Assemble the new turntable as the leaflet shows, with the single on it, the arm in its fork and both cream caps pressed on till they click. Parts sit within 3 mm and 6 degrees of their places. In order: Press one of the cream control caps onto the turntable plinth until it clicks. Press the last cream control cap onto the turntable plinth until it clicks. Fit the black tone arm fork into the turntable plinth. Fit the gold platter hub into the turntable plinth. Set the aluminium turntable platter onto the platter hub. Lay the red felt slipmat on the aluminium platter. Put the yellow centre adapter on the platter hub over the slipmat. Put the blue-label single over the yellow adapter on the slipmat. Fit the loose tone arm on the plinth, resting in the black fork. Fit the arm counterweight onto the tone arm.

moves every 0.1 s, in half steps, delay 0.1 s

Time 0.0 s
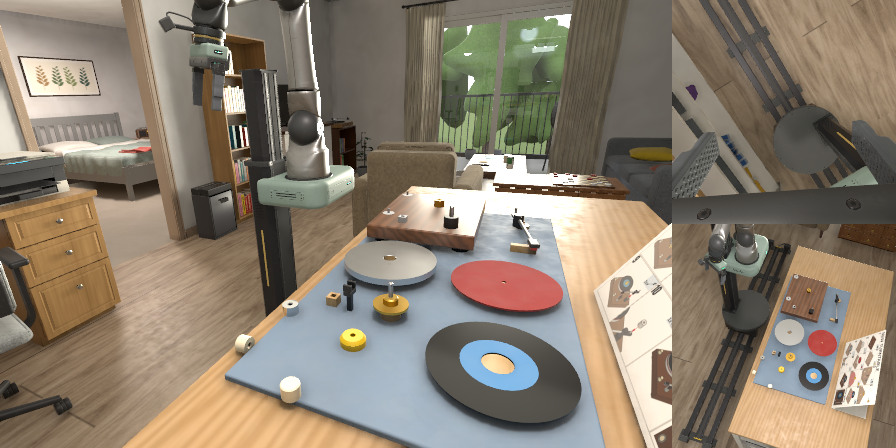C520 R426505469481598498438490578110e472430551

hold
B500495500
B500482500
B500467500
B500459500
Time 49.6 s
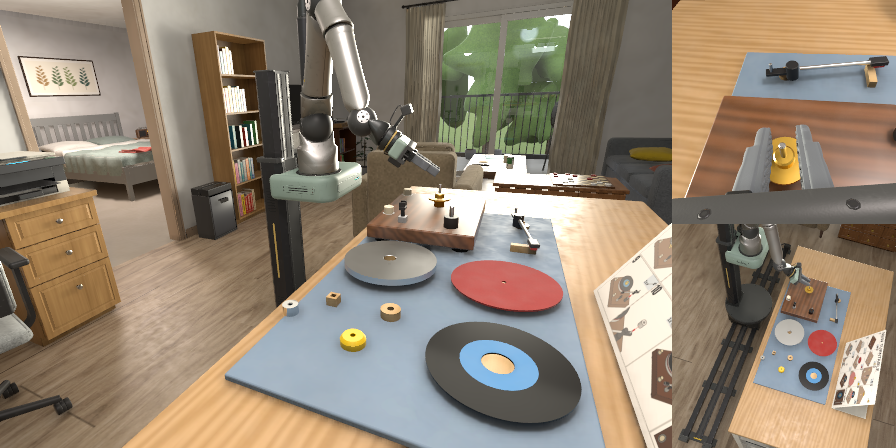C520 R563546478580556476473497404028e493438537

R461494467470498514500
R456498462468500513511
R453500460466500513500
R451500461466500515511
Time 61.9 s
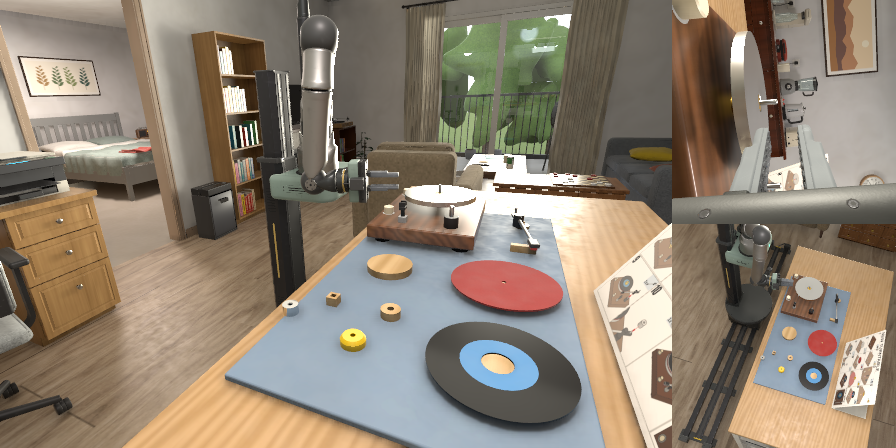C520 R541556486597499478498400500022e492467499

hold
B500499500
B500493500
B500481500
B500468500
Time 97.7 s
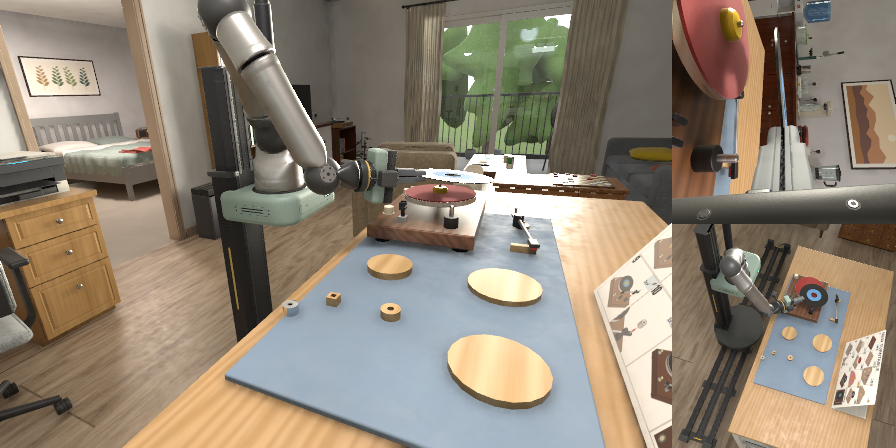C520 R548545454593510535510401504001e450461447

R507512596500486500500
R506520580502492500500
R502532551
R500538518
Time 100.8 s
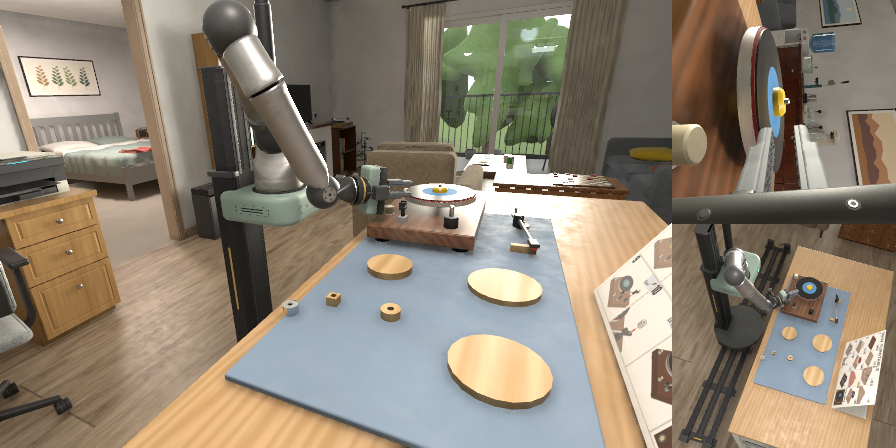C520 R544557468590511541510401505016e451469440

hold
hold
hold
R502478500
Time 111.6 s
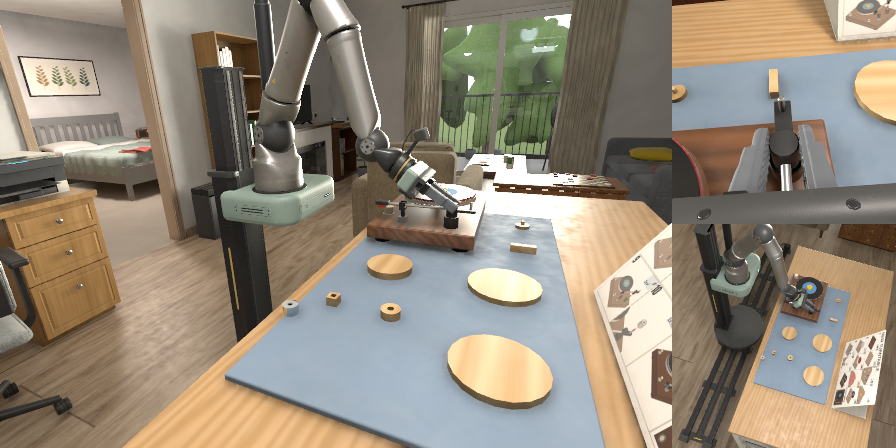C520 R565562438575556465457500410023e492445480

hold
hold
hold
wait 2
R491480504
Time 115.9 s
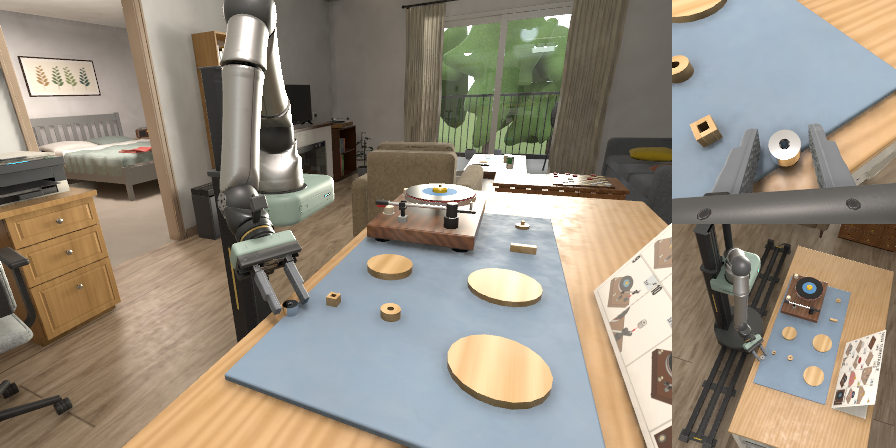C520 R480581375546557432418499443040e461463445

hold
R500500500500500500490
hold
hold
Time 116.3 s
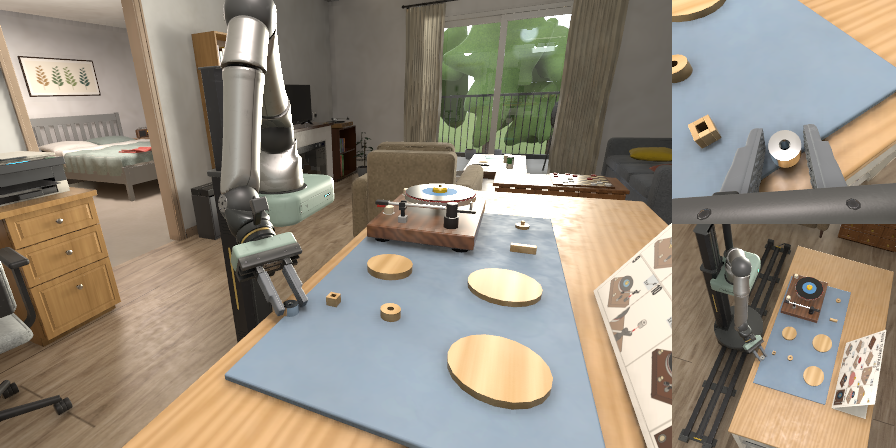C520 R480581375546557432418499443030e462463445

hold
R500500500500500500470
hold
hold
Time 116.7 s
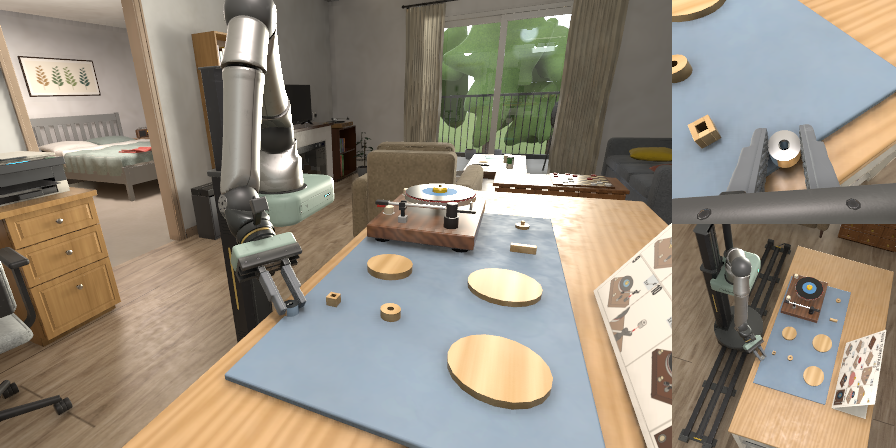C520 R480581375546557432418499443025e462463445

hold
R500480500
R502458502
R512446510500498500500
R528444517500494500500
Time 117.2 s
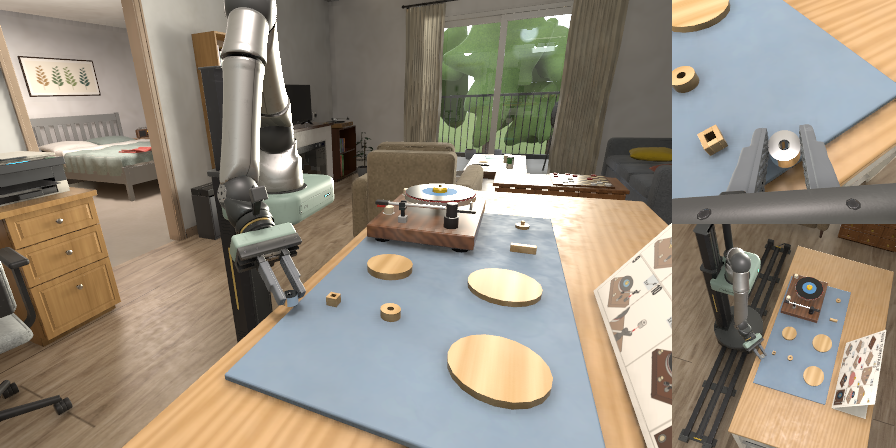C520 R481574376547557433418499442025e461457451

R544438528500490500500
R558432537500488500500
R565428540500488500500
R567430542500486500500
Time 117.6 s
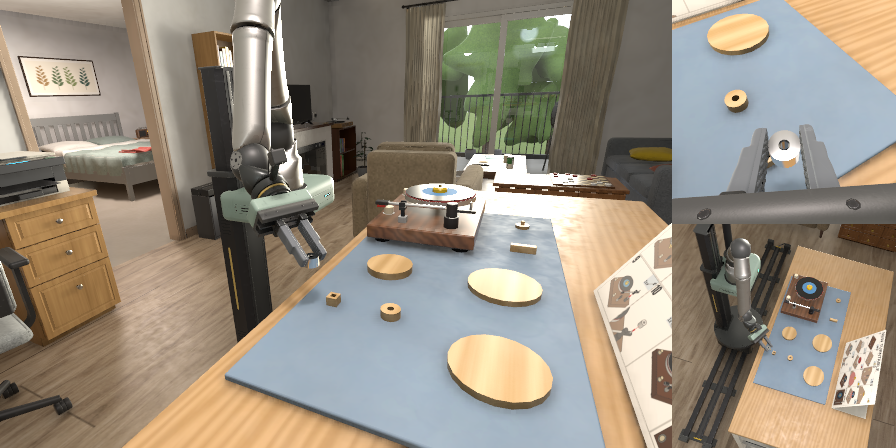C520 R493559383552557437423499436025e463446464

R570440545500486500500
R577448548500486500500
R582458551502484500500
R584466555502482500500
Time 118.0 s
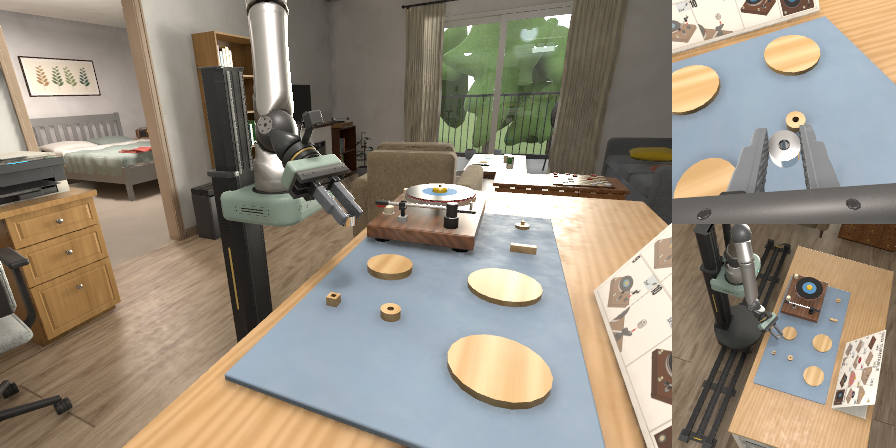C520 R510547394559558443431499428025e465439478

R587476556500480500500
R591484557500478498500
R589490558500478498500
R589496558500478500500
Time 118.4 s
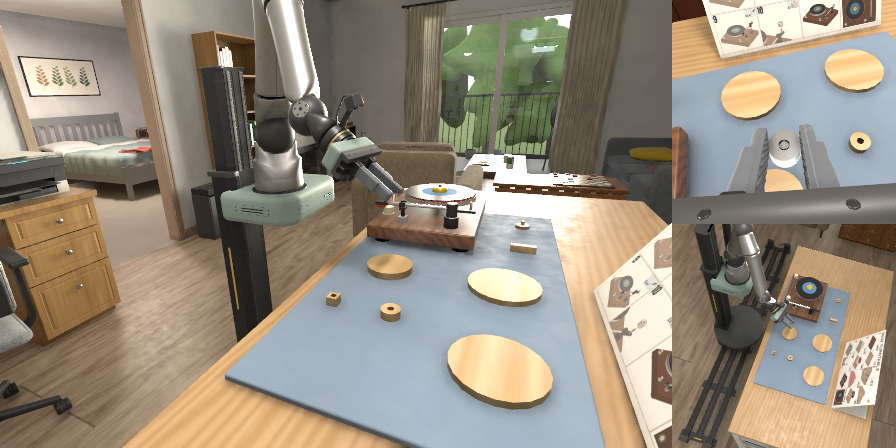C520 R530543407567557453443499418025e469437483

R589498558500480500500
R589500558500480500500
R589500558500480500500e520504496
R589500558500480500500e519506494
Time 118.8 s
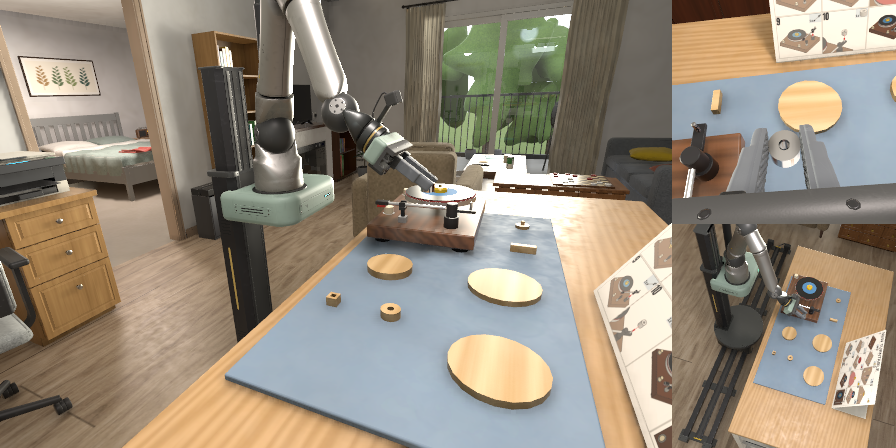C520 R550543420574558464457499410025e474437484

R587500558500480500500
R585500556500478498500
R568506546500482500500
R552510535500488500500
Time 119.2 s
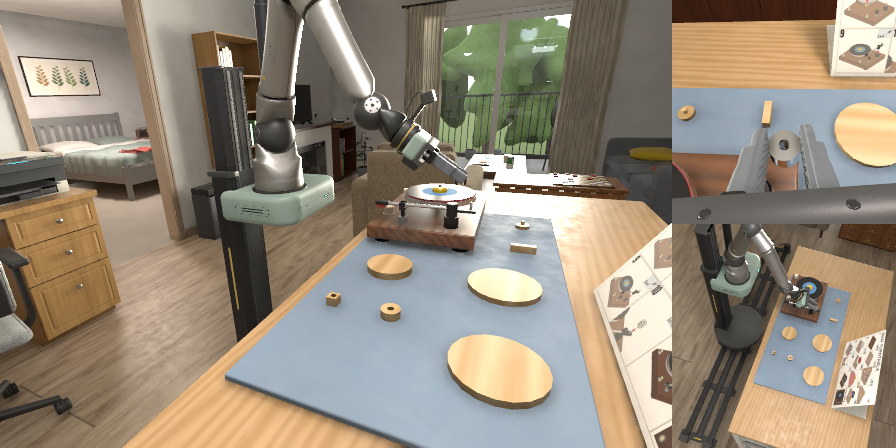C520 R568544431578558476471499404025e479439483

R535518524
R521526514500498500500
R509518506
R502506502
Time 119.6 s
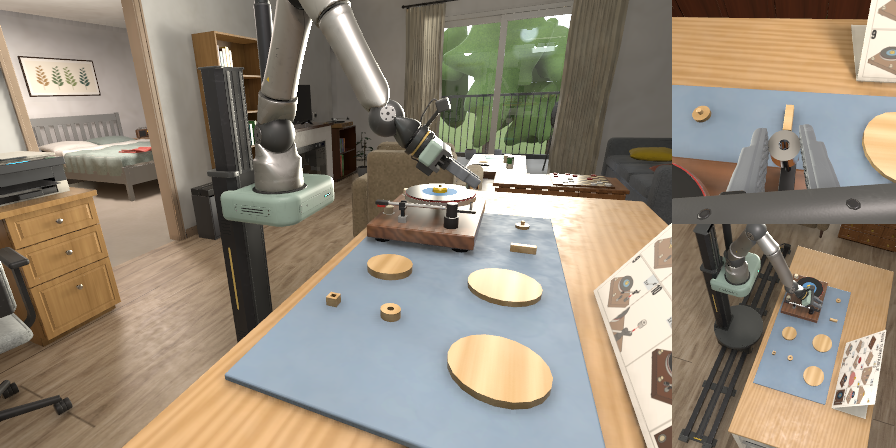C520 R574548435579558478473499404025e484442481

hold
hold
R498518500
R498534498500500498500
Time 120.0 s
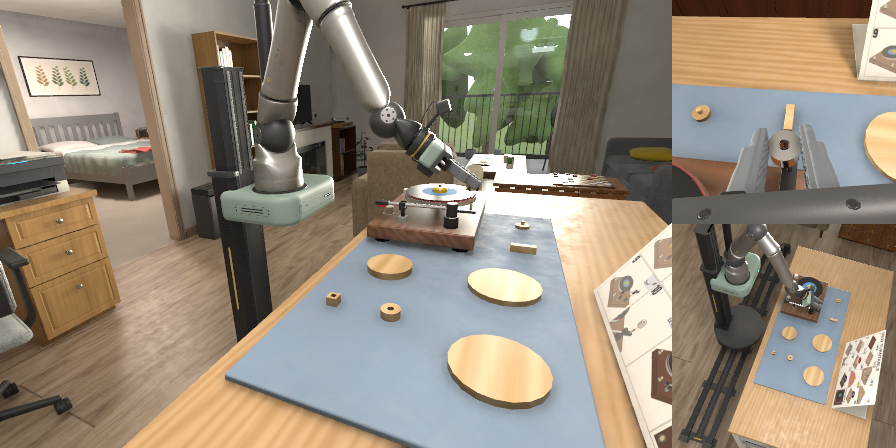C520 R573550435579558478473499404025e485442480

R500532498
R500522498
R500518500
R500518500
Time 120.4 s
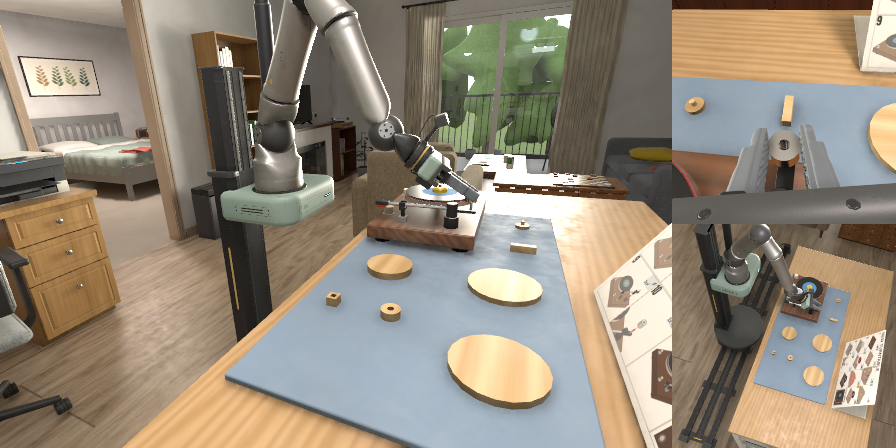C520 R573556435579557478473499404025e489445477

R500520500
R500522500
R500514500
hold
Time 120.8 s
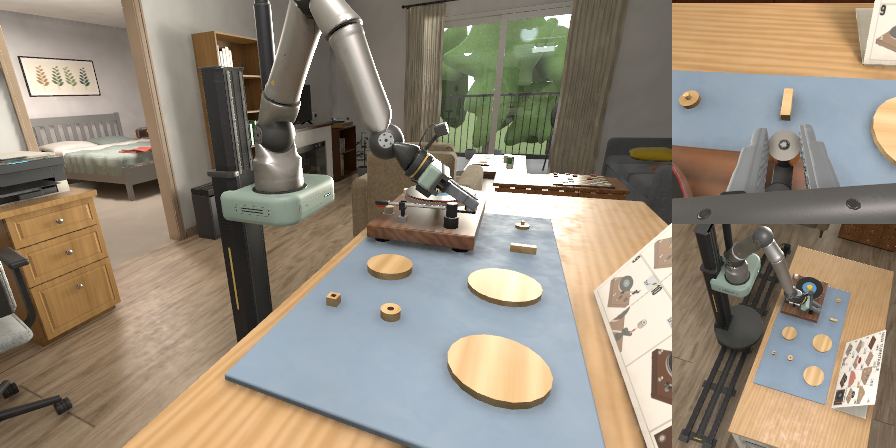C520 R573559435579557478473499404025e491447475

hold
hold
R500500500502500500513
hold
hold
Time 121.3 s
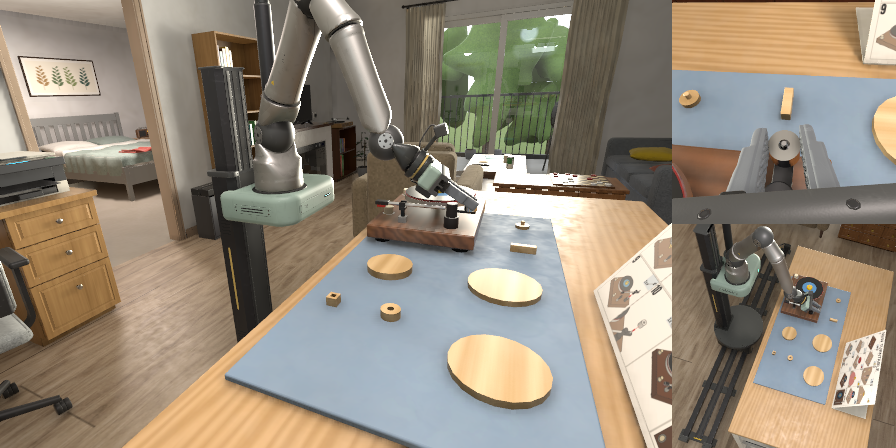C520 R573559435579557478473500404038e491447475

hold
R496490501
R487474505
R477456507500500500510
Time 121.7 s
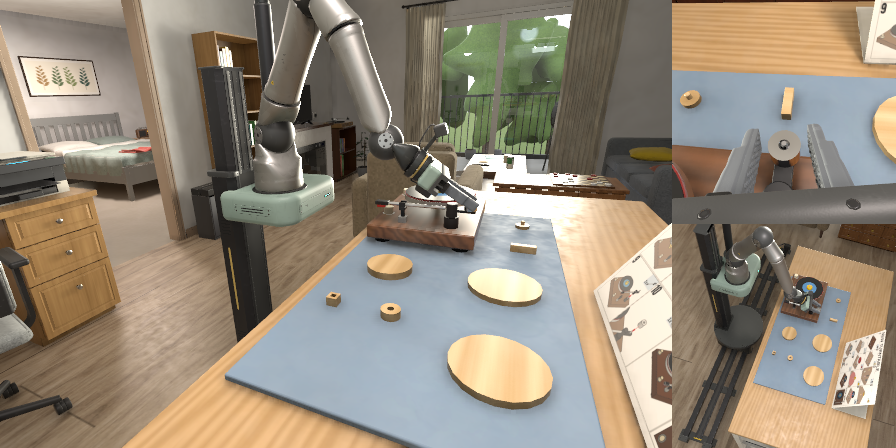C520 R573558435579557478473500404038e489446477

R471440506
R469430508500500500538
R467422511
R469420508500500500524
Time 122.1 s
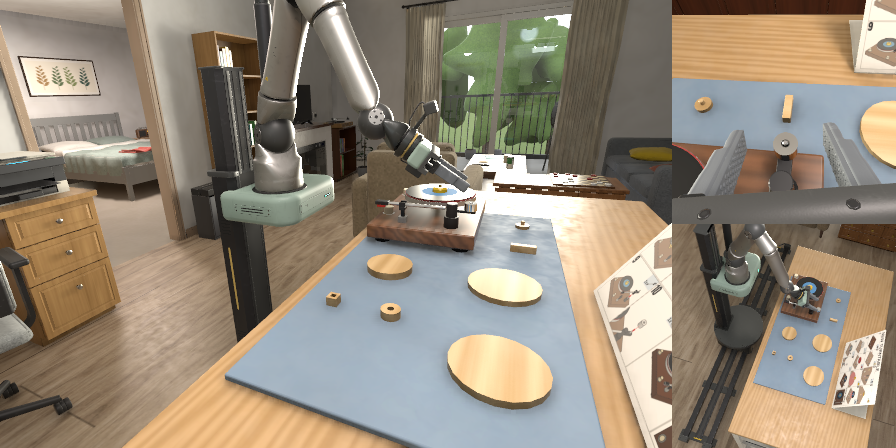C520 R566544437579557478473500404078e477437487

R471424508
R477440507500498500509
R485458505
R492478502
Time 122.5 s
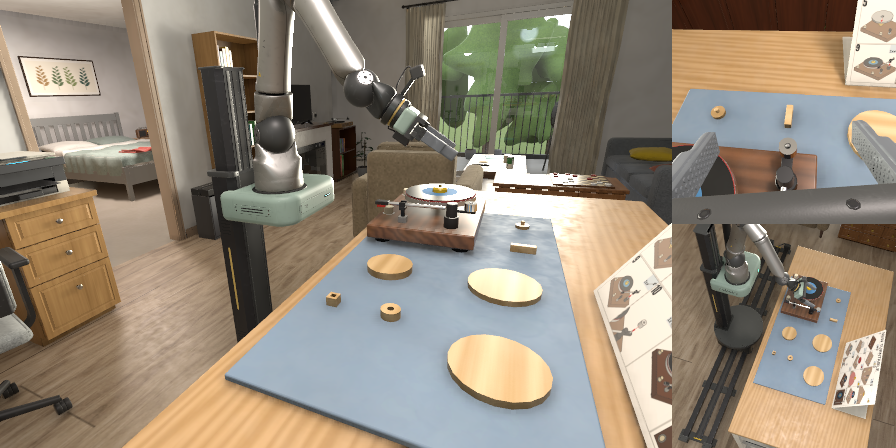C520 R560529438579557478474500403110e468432499

R498492500
R500498500
hold
hold
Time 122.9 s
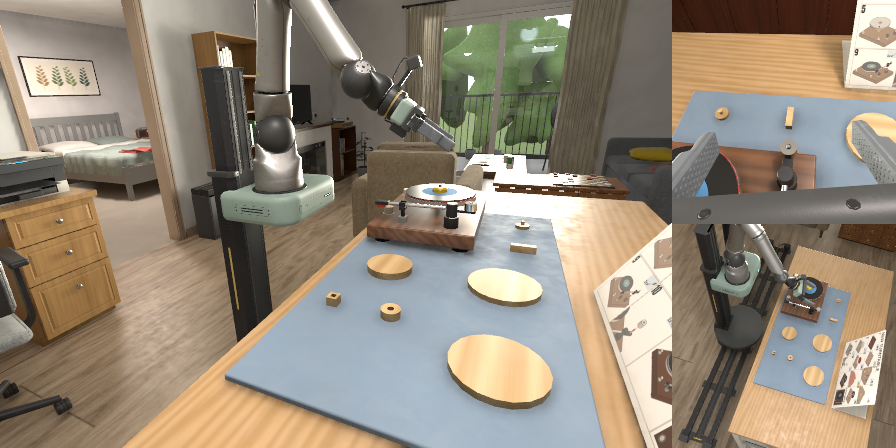C520 R560527438580557478474500403110e468432500

hold
hold
hold
hold
